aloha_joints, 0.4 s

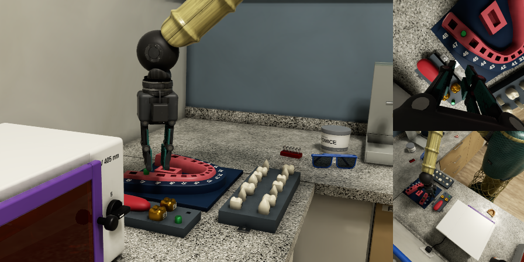R joints 131 3 26 91 -30 -47 71, 799 -20 104, 2 -1 -100, -55 -83 -1, 24. Torso joints 667. Base. Camera 117 578 380, 67 -71 -23, -72 -69 2
[2.294, 0.047, 0.457, 1.590, -0.528, -0.823, 1.239, 0.21, 0.667, 0.000, 0.000, 0.000]

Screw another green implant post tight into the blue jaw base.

[2.260, 0.160, 0.620, 1.700, -0.770, -0.850, 0.611, 0.21, 0.666, 0.000, 0.000, 0.000]
